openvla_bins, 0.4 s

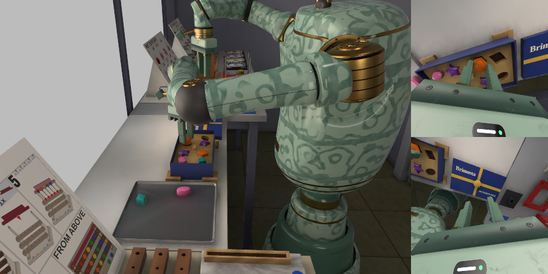R -5 -235 1169, 1 90 43, -47 -38 80, 36. L -59 0 1022, 2 90 44, 56 -37 74, 28. Base. Camera 1367, -1 -90 -43

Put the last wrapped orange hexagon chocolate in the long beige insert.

128 128 128 128 128 128 83 128 134 131 128 128 128 56 128 128 128
